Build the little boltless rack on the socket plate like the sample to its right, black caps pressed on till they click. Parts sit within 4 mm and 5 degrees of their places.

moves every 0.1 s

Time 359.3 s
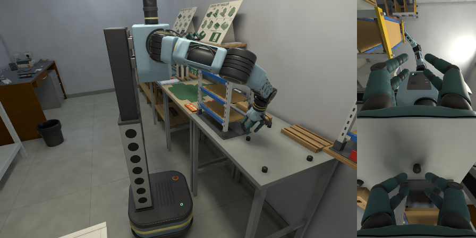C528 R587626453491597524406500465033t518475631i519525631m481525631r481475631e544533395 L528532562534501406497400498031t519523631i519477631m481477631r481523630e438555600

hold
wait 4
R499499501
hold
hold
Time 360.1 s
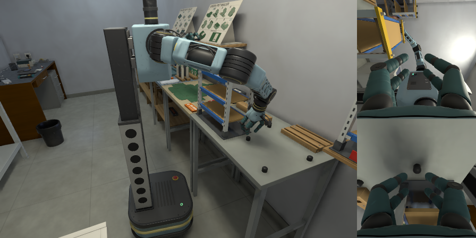C528 R587626453491597524406501465033t518475631i519525631m481525631r481475631e544533395 L528532562534501406497400498031t519523631i519477631m481477631r481523630e438555600

hold
hold
R498508502
R496517505
R496522506
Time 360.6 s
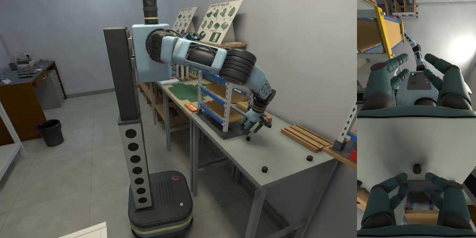C528 R587628454491597524406501465033t518475631i519525631m481525631r481475631e544535396 L528532562534501406497400498031t519523631i519477631m481477631r481523630e438555600

R496523505
R497520505
R497517504
R498511502
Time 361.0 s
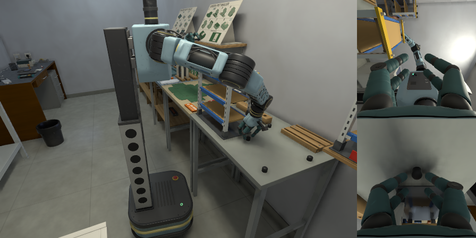C528 R586635456491597524406500465033t518475631i519525631m481525631r481475631e545539399 L528532562534501406497400498031t519523631i519477631m481477631r481523630e438555600

hold
hold
R499500500
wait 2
Rt500511500i500489500m500489500r500511500
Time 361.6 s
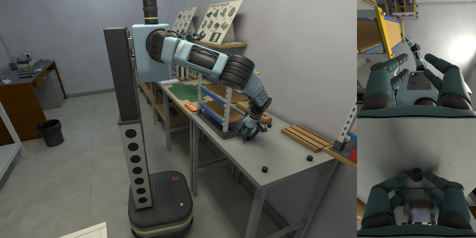C528 R586637456491597524406501465033t518475631i519525631m481525631r481475631e545539400 L528532562534501406497400498031t519523631i519477631m481477631r481523630e438555600

Rt500503500i500495499m500495499r500504499
Rt500506498i500490497m500489497r500510497
Rt500509496i500484494m500484494r500516494
Rt500510497m500485495r500515495
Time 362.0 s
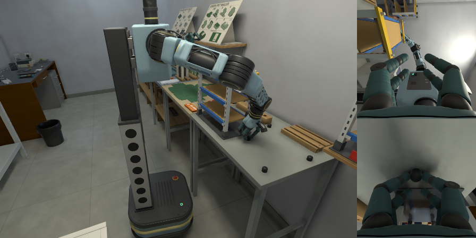C528 R586637456491597524406501465017t518482630i519516629m481514629r481485629e545539400 L528532562534501406497400498031t519523631i519477631m481477631r481523630e438555600

hold
R499494498i500489497m500496499r500504499
R500486496
R501474494
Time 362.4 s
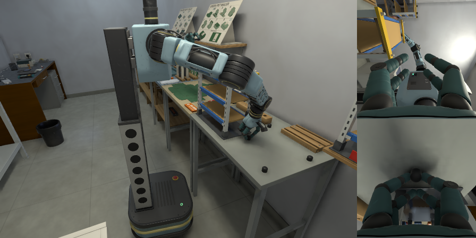C528 R586635456491597524406501465016t518483630i519515630m481507627r481493627e545538399 L528532562534501406497400498031t519523631i519477631m481477631r481523630e438555600

R502462492i500488496
R502451493
R500441495t500509498i500487495m500496499r500504499
R499435498
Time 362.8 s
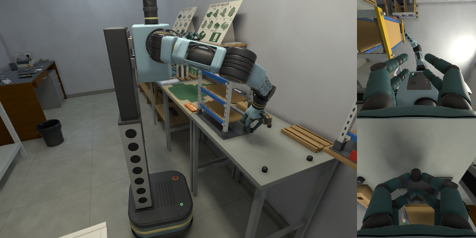C528 R587621454492597524406501465015t518483630i519515630m481506627r481493627e543531393 L528532562534501406497400498031t519523631i519477631m481477631r481523630e438555600

R499432499500500501500e493469485
R499431499
R499431499
R498431500
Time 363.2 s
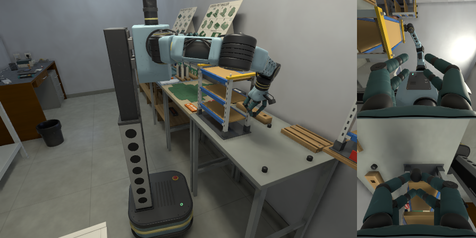C528 R587598454492597524406501465015t518484631i519515630m481506628r481493627e540522388 L528532562534501406497400498031t519523631i519477631m481477631r481523630e438555600

R498430500
R499430499
R499430499
R499430500e497476501
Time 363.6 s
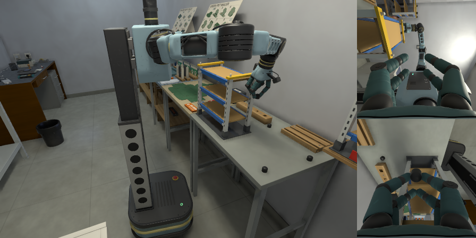C528 R587575454492597524406501465015t518484631i519515630m481506628r481493627e538515386 L528532562534501406497400498031t519523631i519477631m481477631r481523630e438555600

R499431500
R499431502
R498432504
R499443516
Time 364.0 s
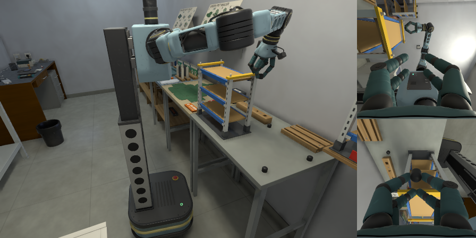C528 R587552454492597524406501465015t518484631i519515630m481506628r481493627e537507387 L528532562534501406497400498031t519523631i519477631m481477631r481523630e438555600

R500463535
R501486550
R502505555
R502514549e517497533
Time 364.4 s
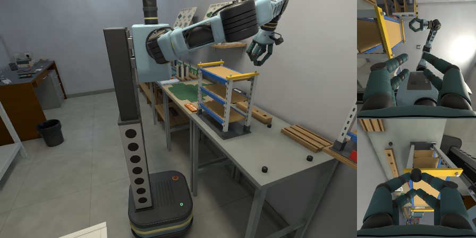C528 R587544468491597524406500465015t518484631i519515630m481506628r481493627e543503397 L528532562534501406497400498031t519523631i519477631m481477631r481523630e438555600

R501516538
R500512524
R499507512
hold
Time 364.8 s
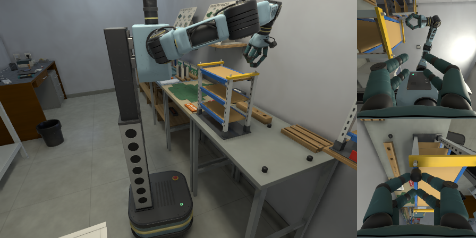C528 R588548478491597524406500465015t518484631i519515630m481506628r481493627e546502404 L528532563534501406497400498031t519523631i519477631m481477631r481523630e438555600

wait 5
R499500498
hold
hold
hold
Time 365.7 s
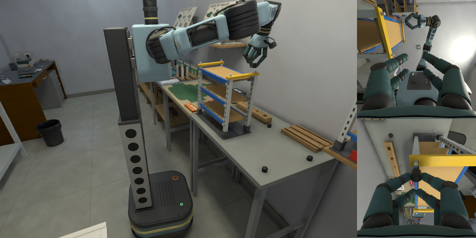C528 R588549478491597524406500465015t518484631i519515630m481506628r481493627e546502404 L528532562534501406497400498031t519523631i519477631m481477631r481523630e438555600

R500500495
R501501492
R502501490
R503501490
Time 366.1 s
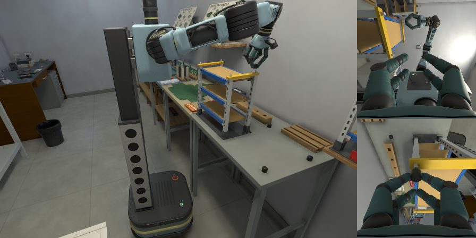C528 R589549476491597524406500465015t518484631i519515630m481506628r481493627e546503403 L528532562534501406497400498031t519523631i519477631m481477631r481523630e438555600

hold
R501501496
R500503498
R499505499
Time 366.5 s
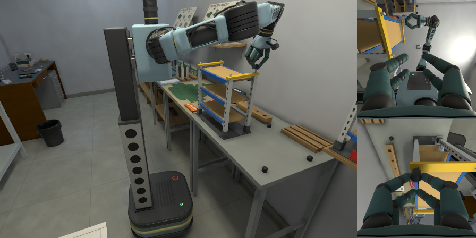C528 R589550475491597524406500465015t518484631i519515630m481506628r481493627e546503403 L528532562534501406497400498031t519523631i519477631m481477631r481523630e438555600

R499508499
R499509499
R499509498
R498507499
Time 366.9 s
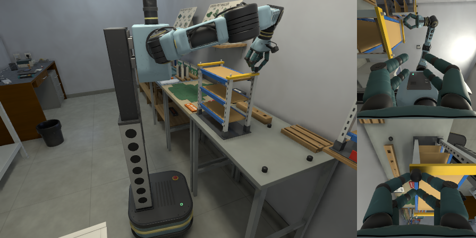C528 R589553475491597524406500465015t518484631i519515630m481506628r481493627e546504402 L528532562534501406497400498031t519523631i519477631m481477631r481523630e438555600

R499505499
R499502499
hold
hold
Rt500506498i500490497m500497499r500503499
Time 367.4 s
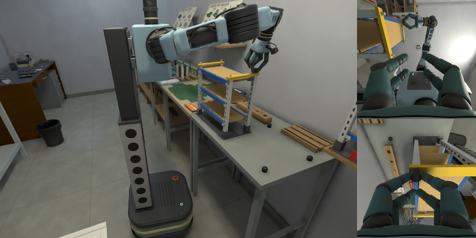C528 R589554475491597524406500465015t518484631i519515630m481506628r481493627e546505402 L528532562534501406497400498031t519523631i519477631m481477631r481523630e438555600

Rt500502500i500497499m500499500r500501500
Rt500499500i500501500m500501500r500499500
Rt500497500i500503500m500503500r500497500
Rt500496500i500504500m500505500r500495500
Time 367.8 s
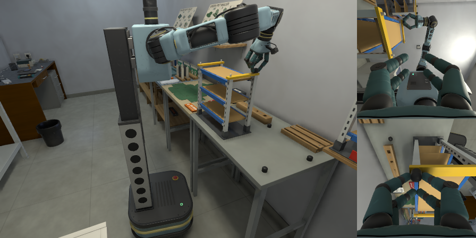C528 R589554475491597524406500465019t518482631i519517631m481508628r481492628e546505402 L528532562534501406497400498031t519523631i519477631m481477631r481523630e438555600

Rm500504500r500496500
Rt500499500m500507501r500493501
Rt500499500m500508502r500492502
Ri500501500m500508502r500492502
